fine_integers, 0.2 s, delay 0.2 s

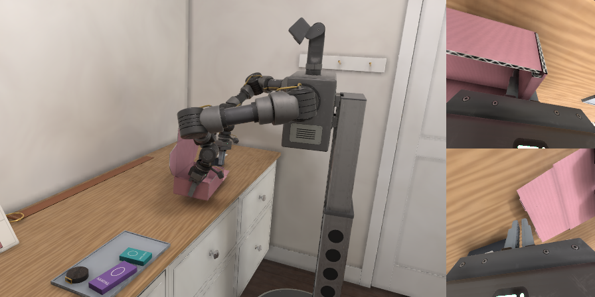R 499 -275 71, 2 21 -98, 22 95 21, 7. L 505 157 64, 36 1 -93, -1 100 0, 9. Base. Camera -19 1547 708, 26 -92 -28, -96 -28 4
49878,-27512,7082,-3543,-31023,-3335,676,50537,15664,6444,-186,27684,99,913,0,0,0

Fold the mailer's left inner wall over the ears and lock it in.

49826,-26844,3111,15,-31159,-3839,838,50493,15635,6422,-193,27674,48,0,1,0,3
